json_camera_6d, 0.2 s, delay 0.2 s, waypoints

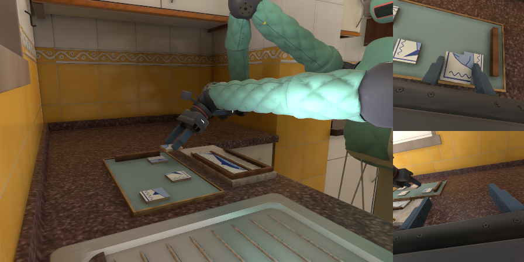R 42 -91 1193, -85 11 -51, -52 -24 82, 110. L -75 39 835, -65 74 -17, -43 -18 88, 54. Camera 1189, 0 -98 -20
{"right": {"position": [0.042, -0.091, 1.193], "rotation": [0.030, -0.964, -0.266, -0.523, -0.242, 0.818], "gripper": 0.110}, "left": {"position": [-0.075, 0.039, 0.835], "rotation": [-0.622, -0.649, -0.439, -0.434, -0.181, 0.883], "gripper": 0.054}}

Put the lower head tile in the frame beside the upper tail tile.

{"right": {"position": [0.042, -0.091, 1.192], "rotation": [0.031, -0.963, -0.267, -0.523, -0.243, 0.817], "gripper": 0.110}, "left": {"position": [0.005, 0.032, 0.916], "rotation": [-0.630, -0.648, -0.428, -0.419, -0.182, 0.890], "gripper": 0.044}}
